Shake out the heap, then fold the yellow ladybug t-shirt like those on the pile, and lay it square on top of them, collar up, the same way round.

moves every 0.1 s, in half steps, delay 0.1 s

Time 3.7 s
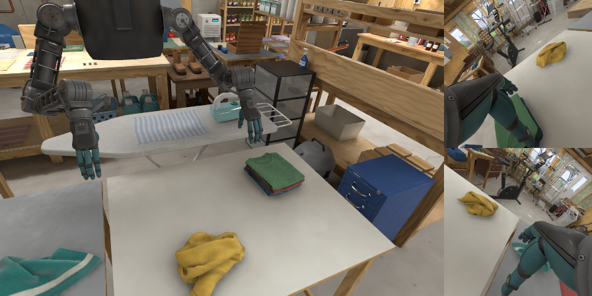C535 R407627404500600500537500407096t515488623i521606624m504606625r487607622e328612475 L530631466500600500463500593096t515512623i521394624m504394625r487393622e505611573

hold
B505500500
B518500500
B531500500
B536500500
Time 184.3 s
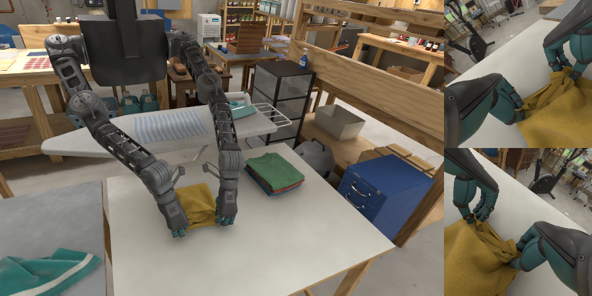C535 R473679387498596528554524419008t515531626i522554627m504555626r487549622e392602447 L505680399482596521483476596004t515466624i521446625m504448626r487445622e493598495

R499506503500500500500i499493498m500493499 L499504503t500495500i500505500r500506500
R497506503t500508498i499496499m500497499 L499504503t500496500i500505499r500506500
Rt502525492i498489495m501494496 Lt500495500
Rt504539484i498481491m501491495
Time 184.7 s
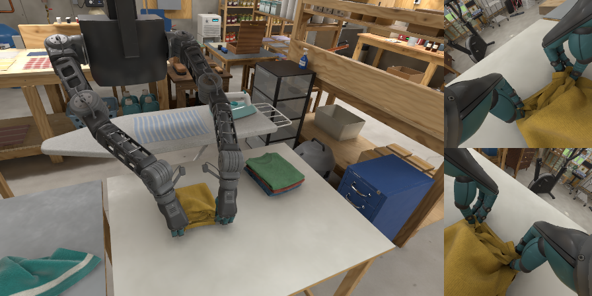C535 R474679388499596528554524419005t515530625i521550625m504551625r487547621e391602447 L505680399482596521483476596000t515465625i521450625m504451626r487452622e493598495

Rt506546477i498475487m501489493 Lt501486495i499507497m501505497
Ri498475487 Lt503472488i498516493m501510495
Rm502489494 Lt505460478i497524488m502514492
Rt506544477i497474486 Lt506459477i497525487m502514492
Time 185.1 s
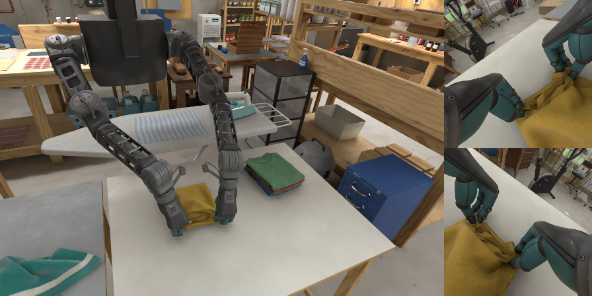C535 R474679388498596528554524419002t516533625i521550626m503549624r487547621e391602447 L505680399482596521483476596000t515463625i521450626m503453625r487453622e493598495

hold
L499500503
R497502503e490496491 L499496503
R498496505499500498500 L499490503497500499500
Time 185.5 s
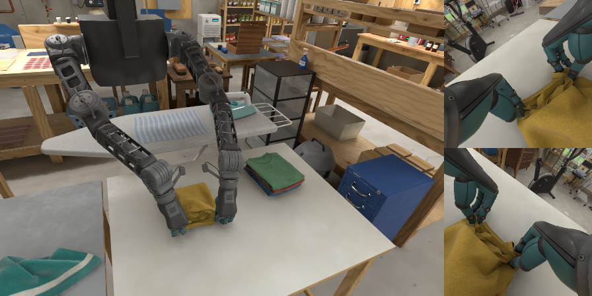C535 R474679388499596528554524419002t517533625i522550626m508550625r487547621e391602447 L505680399482596521483476596000t515463625i521450626m504453625r487453622e493598495

R496490506 L497482503496498500500
R497482508497502497500 L497474508e547470519
R499476507 L497470508496500500500e543466514
R496474506497500497500 L496470506496500500500
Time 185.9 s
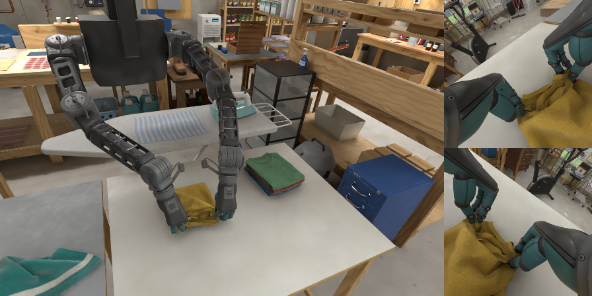C535 R473676389500597526554522418002t517533625i522550626m508550625r487547621e384602442 L504676400482597518483479596000t515463625i521450626m504453625r487453622e503592500

R498476505497500497500 L496472506
R498480505 L498478505498500501500
R499484503 L497482503498500501500
R498490501 L499490503
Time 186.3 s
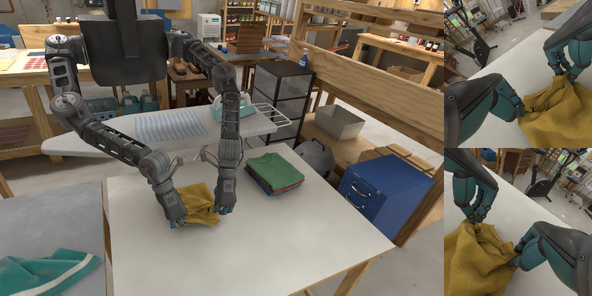C535 R473671390501597524554520418002t517533625i522550626m508550625r487547621e379601439 L503671401482597516482481597000t515463625i521450626m504453625r487453622e508588502

hold
R498500501500500500500
hold
hold
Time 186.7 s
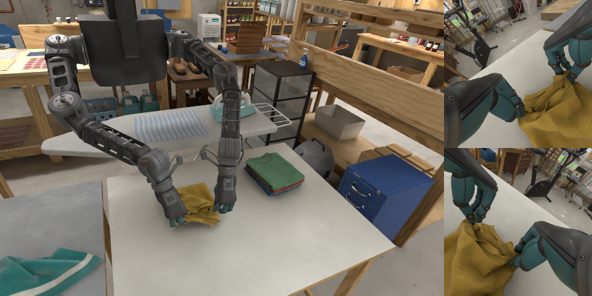C535 R472671390502597524554519418002t517533625i522550626m508550625r487547621e379601439 L504670402482597516482481596000t515463625i521450626m504453625r487453622e508588502

L500500500499500498500
hold
Lt504463481i497521489m501509494r500498500
R503498501 Lt502485493i499503498m500493499r500491501
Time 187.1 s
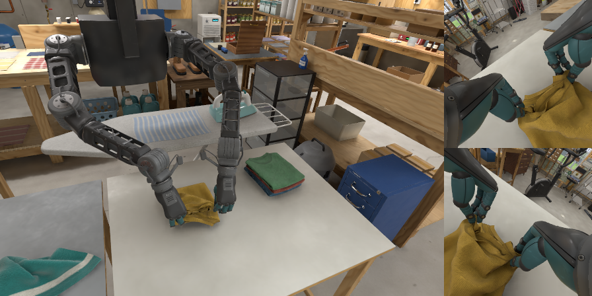C535 R472671390501597524554519418002t517533625i522550626m508550625r487547621e379601439 L503670401483597516482481597000t516463625i522450626m505453626r487452622e509587502

R503496501 L501500497t499514500i500479501m499471502r498474502
R503492501 L500502496t499528501i500472501m499472501r499467501
R500492500 L498504496503500501500t499531501i499474499m499473499r501476499
R500490500 L497504497t500517499i499483498m499488498r502489498
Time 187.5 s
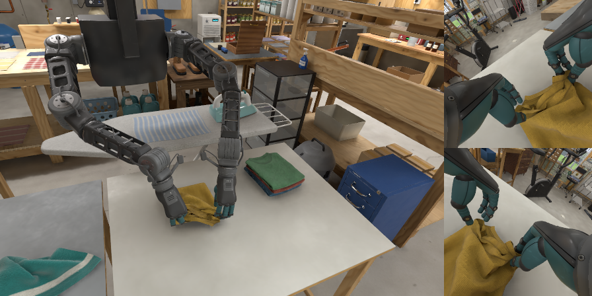C535 R473670390502597524554519418002t517533625i522550626m508550625r487547621e379601438 L503671401483597517482480596046t515484625i521424626m505423626r486421623e507588502

R501490502497500499500 L498504496t500504499i500493499r501496498
R503490501 L498504496502500499500m500499500
R501490502 L498504496503500501500
R501488502 L498504494
